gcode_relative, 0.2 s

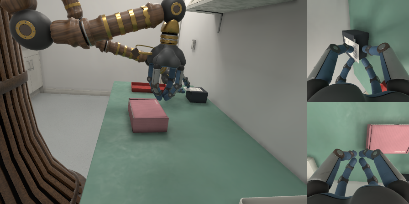R 615 -220 1053, 0 0 -100, 65 76 0, 16, tips 0 -18 179, 18 0 179, 0 18 179, -18 0 179. L 859 274 944, 82 -1 -57, -41 -70 -58, 43, tips 0 32 179, 31 0 179, 0 -31 179, -31 0 179. Base. Camera 483 -849 1266, 15 92 -36, 99 -12 9

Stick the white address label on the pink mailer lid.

T1 G91 G1 X0.0 Y0.0 Z0.0 A0.0 B0.0 C0.0 S16.1
T2 G91 G1 X8.7 Y-0.7 Z-2.8 A0.0 B0.0 C0.0 S33.6
T2 M100 (thumb) 0.0 -3.3 0.0
T2 M100 (index) -3.3 0.0 -0.9
T2 M100 (middle) 0.0 3.2 -0.9
T2 M100 (ring) 3.5 0.0 -0.9
